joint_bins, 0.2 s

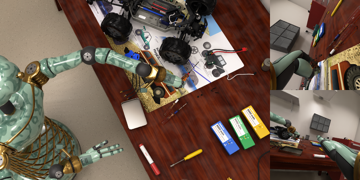R joints 81 51 110 129 44 44 -95, 416 -5 822, 22 69 -69, 85 21 48, 25, tips 46 87 63, 22 120 81, 4 129 86. L joints 115 33 47 45 -84 -33 10, 624 341 793, 31 35 -89, -95 10 -29, 0, tips 13 -35 103, 15 -42 104, 6 -39 52. Torso joints 421. Camera 682 -334 2443, -13 34 -93, 95 31 -2

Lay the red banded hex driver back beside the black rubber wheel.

128 128 128 128 128 128 128 78 128 128 128 128 128 128 128 128 128 124 154 152 144 126 125 85 0 128 128 128 128 128 128 128 128 128 128
